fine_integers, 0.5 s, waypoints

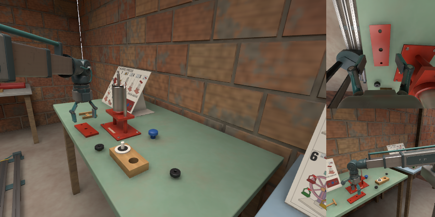R 710 -37 64, 0 0 -100, 70 -72 0, 76. Base. Camera 1 -374 353, 95 -3 -30, -2 -100 5
70973,-3690,6379,-29108,-11795,29,7582,0,0,0

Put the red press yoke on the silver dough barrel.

71047,-3794,1369,-29110,-11789,26,7585,15,17,0
